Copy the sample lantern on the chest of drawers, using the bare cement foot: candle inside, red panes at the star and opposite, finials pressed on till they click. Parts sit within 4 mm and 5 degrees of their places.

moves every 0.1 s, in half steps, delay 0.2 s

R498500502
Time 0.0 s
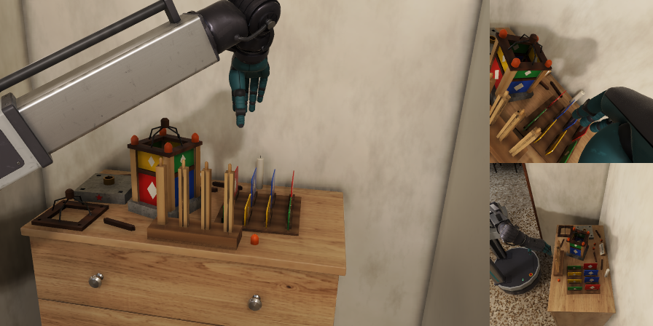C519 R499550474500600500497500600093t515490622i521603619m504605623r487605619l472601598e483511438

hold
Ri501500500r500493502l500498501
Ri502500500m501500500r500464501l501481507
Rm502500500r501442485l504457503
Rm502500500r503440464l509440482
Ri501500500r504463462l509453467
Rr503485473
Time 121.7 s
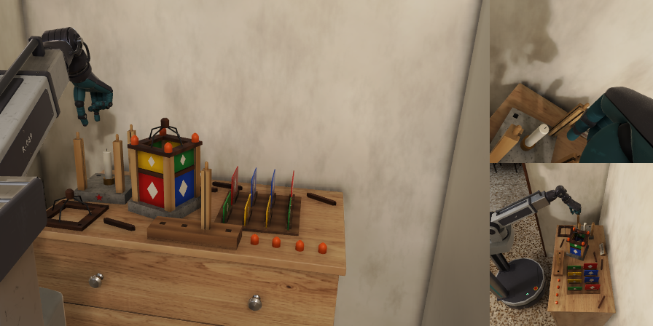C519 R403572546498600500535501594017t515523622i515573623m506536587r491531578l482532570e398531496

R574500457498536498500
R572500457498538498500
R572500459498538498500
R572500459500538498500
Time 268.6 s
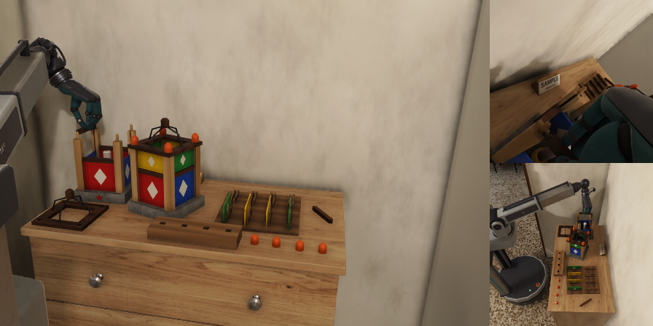C519 R391584574501600492600500510007t515535622i521559622m504556623r487553619l472555607e366540547

R509506503
R509504505
R505502507500498502500
R502502510
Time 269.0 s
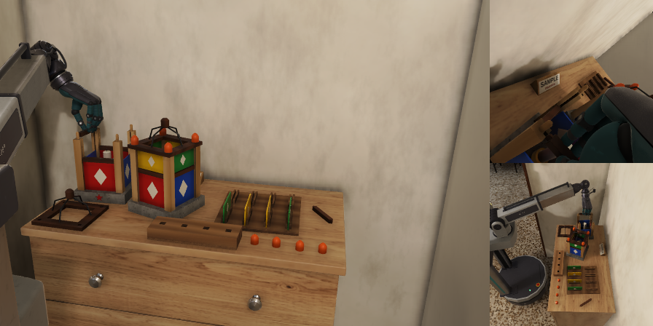C519 R391586574502600492600499509007t515535622i521559622m504556623r487553619l472555607e366541548

R501502508504496499500
R500504502508496499500
R500506498508504499500
R498504498506512499500
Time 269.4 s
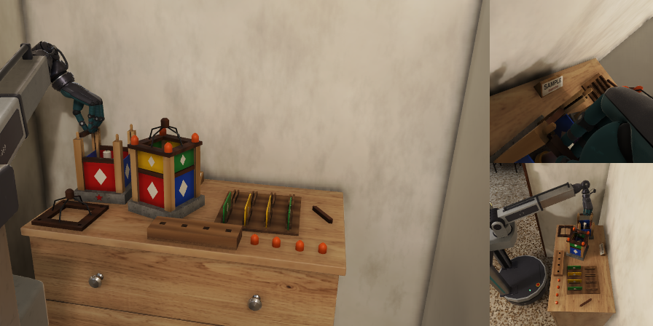C519 R392586576502600494599499512007t515535622i521559622m504556623r487553619l472555607e367542548

R499504496504508499500
R501504494506498499500
R501502494504494499500
hold
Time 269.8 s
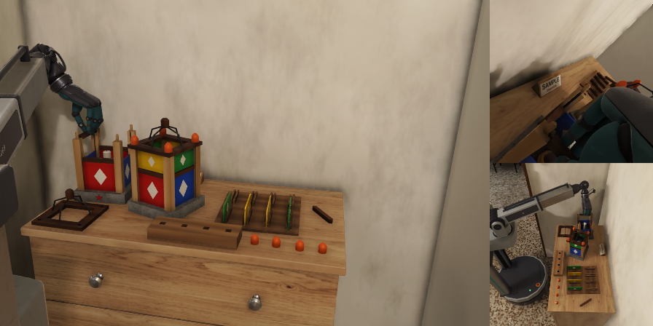C519 R391587575502600498600498507007t515535622i521559622m504556623r487553619l472555607e366543547

hold
R502516502
R502532502
R502544502502500500500
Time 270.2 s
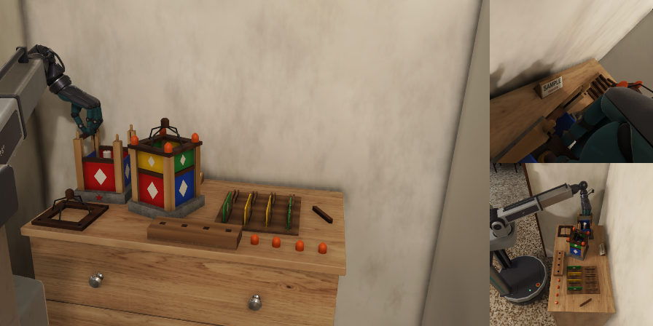C519 R391588575503600499600497509007t515535622i521559622m504556623r487553619l472555607e366544544

R500550502
R500548500
R502540500
R502522500
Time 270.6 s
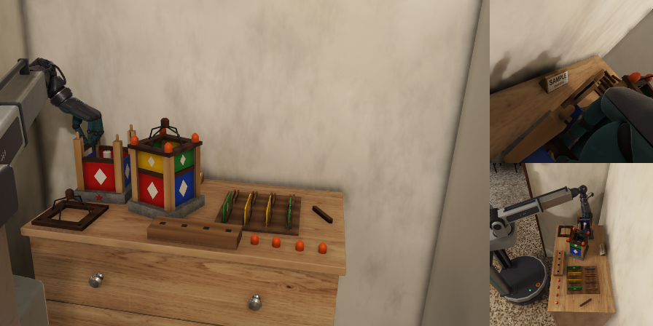C519 R391598575503600500600497509007t515535622i521559622m504556623r487553619l472555607e366551544

hold
hold
R502502502t499511497i500495499m501493497r501500500
R502504502t500504499i500498500m500498499r501500500
Rt500499500i500501500m500501500r500501500
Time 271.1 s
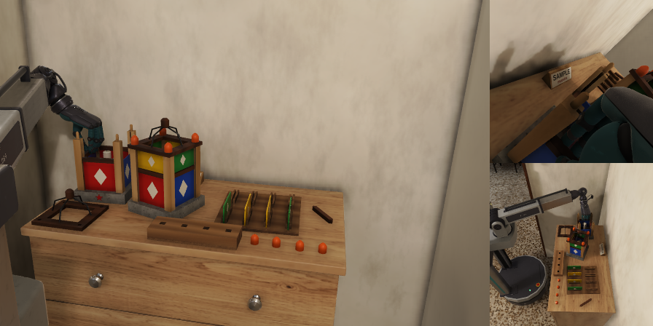C519 R391601575503600500600497509007t515535622i521559622m504556623r487553619l472555607e366556543

Rl500501500
Ri500501500m500501500r499501500l500502500
Rt500500499i500502500m500501500r500502500
Rt500497500i500506501m500503500r500503500l500504500
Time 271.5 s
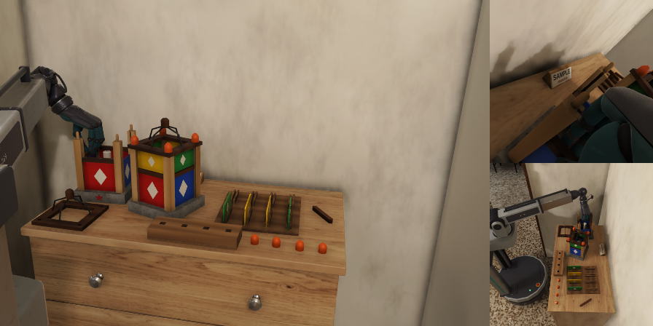C519 R391602575503600500600497509010t515533622i521560622m504557623r488554619l472555607e366556544

Rt500493500i500508500m500508500r500507500l500506500
Ri500507500m500510500r500512500l500509500
Rt500496500r500511500l501507500
Rt500499500l500508500
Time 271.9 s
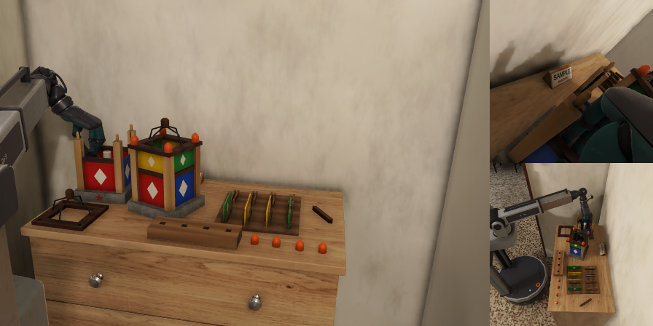C519 R391602575503600500600497509018t515530622i521566623m504561623r487558619l472560608e366556544

R500496502l500505500
R500482502t500497500i500503500m500504500r500504500l500507500
R502466500t500495500i500504500m500505500r500505500l500506500
R502454500i500503500l500504500
